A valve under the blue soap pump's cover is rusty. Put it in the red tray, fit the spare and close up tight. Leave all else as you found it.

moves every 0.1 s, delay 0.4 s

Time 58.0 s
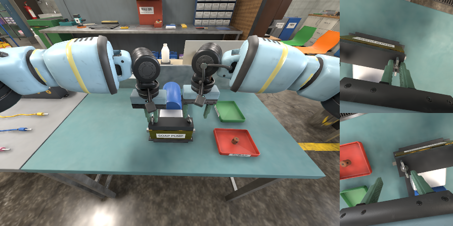C545 R524582327500600500400500502069e591530290 L481585323499600500400499502016e412524291 E500545

L499500500500534500500
L499500500499537500500e498503500
L499500500499537500500
L499500500500537500500
L499500500500536500500
L499500500500533500500e500500500
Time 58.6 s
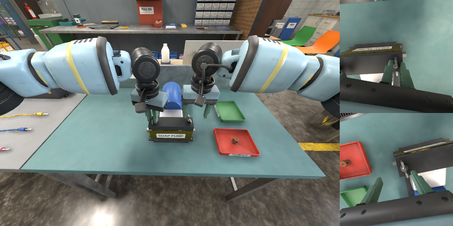C545 R524582327500600500400500502069e591530290 L481585323500600500407500538015e412526292 E500545

L499500500500524500500
L499500500500513501500
hold
hold
L499500500500503500529
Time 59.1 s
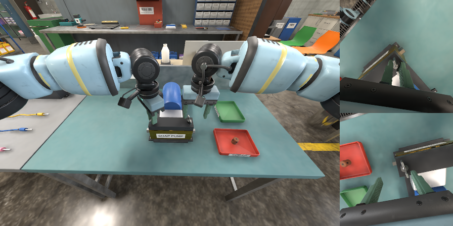C545 R524583327500600500400500502069e591530290 L481586323500600500445500584016e411528292 E500545

hold
hold
hold
hold
R497501498 L501495500
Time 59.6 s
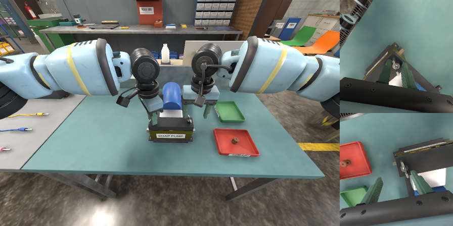C545 R524583327500600500400500502069e591530290 L481586323500600500451500587031e411528292 E500545

R494502496 L500487500
R490503493 L500475500
R487504490 L499466499
R489503491 L496458498
R493502494 L490457495e494479492
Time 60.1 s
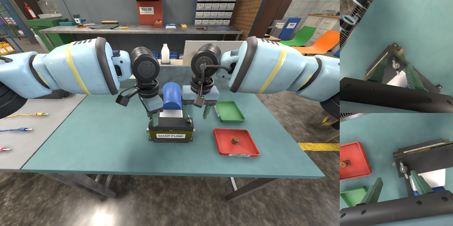C545 R523583326500600500400500502069e591530290 L481584323500600500452500588045e412528292 E500545

L476468489e480481487
L463482483
L455493481
R499500500 L454498480
L459500482
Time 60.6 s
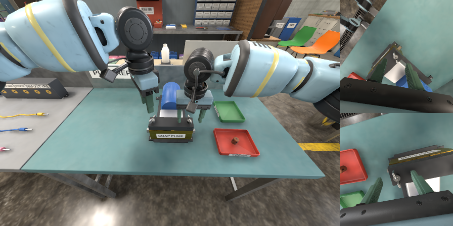C545 R518584323500600500400500502069e588530291 L478564321500600500452500588045e410519289 E500545

L465500484
L474500488e478501483
L484500493
L493500497
hold
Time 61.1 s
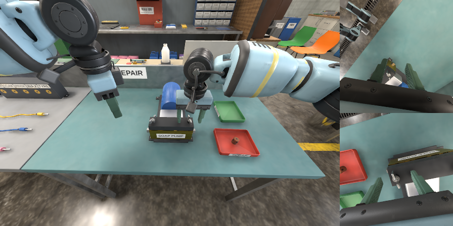C545 R518584323500600500400500502069e588530291 L455561311500600501452500588045e390519279 E500545

hold
R500500500500500500460
R500500500500500500460
R500500500500500500460
R500500500500500500460
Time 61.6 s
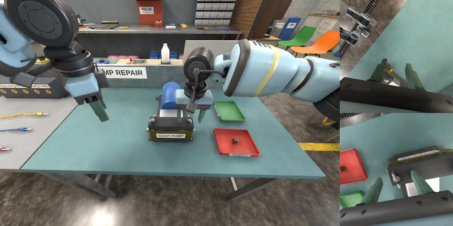C545 R518584323500600500400500502069e588530291 L449561308500600500452500588045e382519273 E500545

R500500500500500500469
hold
R500500500500504500500
R500500500500522500500e500495499
R500500500500542500500
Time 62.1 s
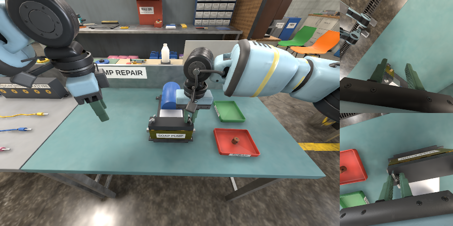C545 R518584323500600500400500502016e588530291 L449561308500600500452500588045e383519273 E500545

R500500500500552499500
R500500500501551499500
R500500500501543500500
R500500500500531500500e499493499
R500500500500518500500
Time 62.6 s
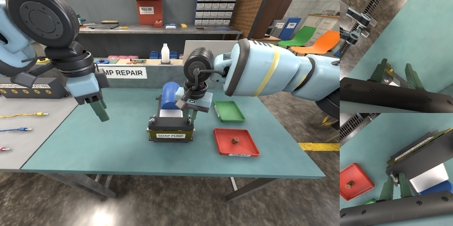C545 R518584323500600500410500543015e588529291 L449561308500600500452500588045e383519274 E500545

hold
hold
hold
R500500500500502500530
hold
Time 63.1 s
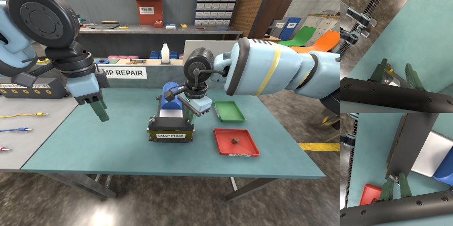C545 R518584323499600500446500584015e588527291 L449561308500600500452500588045e383519274 E500545

hold
hold
hold
hold
R500497500
R500492500
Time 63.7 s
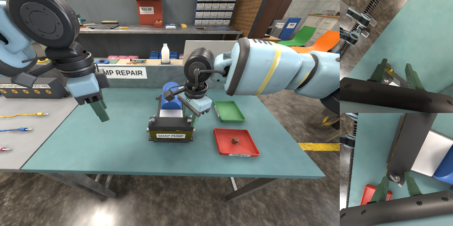C545 R518584323499600500447500585045e588527291 L449561308500600500452500588045e383519274 E500545

R500482500
R500470500
R502461499
R506456497
R517461492
R531475485 L500500500
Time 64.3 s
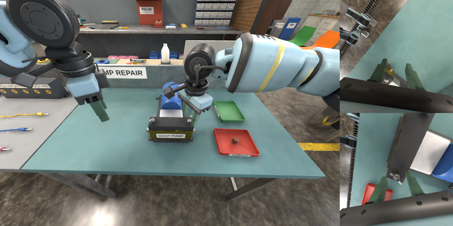C545 R518580323499600500448500585045e588525290 L449561308500600500452500588045e383519273 E500545

R541489481
R544496479e540499478
R543499479
R539500481
R531500485
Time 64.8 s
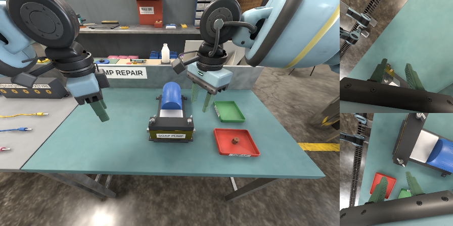C545 R526561319499600500448499585045e594517286 L449561308500600500452500588045e383519273 E500545

R520500490
R510500495499500499500
hold
hold
hold
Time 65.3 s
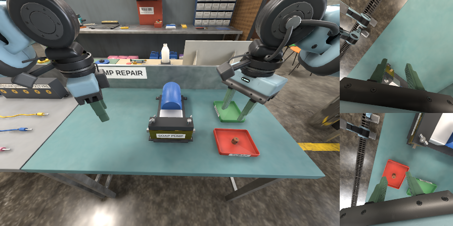C545 R547560308499600500448499585045e614519273 L449561308500600500452500588045e382519274 E500545

hold
hold
hold
hold
hold
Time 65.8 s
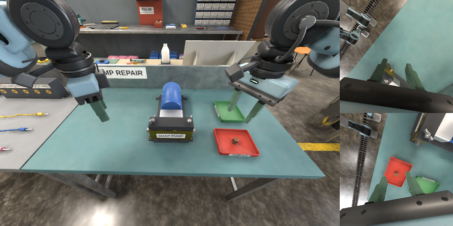C545 R550560307500600500448500585045e616519272 L449561308500600500452500588045e383519273 E500545

hold
hold
hold
hold
hold
